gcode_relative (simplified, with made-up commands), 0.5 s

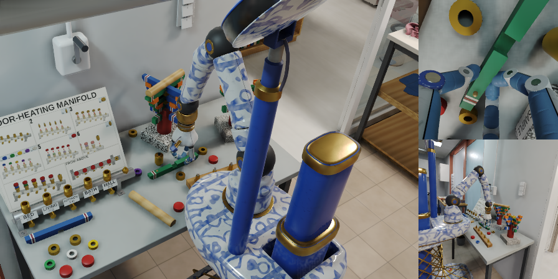R 413 -20 768, 0 1 -100, 100 -5 0, 10, tips 0 -19 145, 6 9 142, -4 9 142. Base. Camera -596 801 1964, 56 -52 -64, -62 -78 9

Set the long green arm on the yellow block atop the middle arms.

G91 G1 X0.2 Y0.1 Z29.1 A0.0 B0.0 C0.0 S25.2
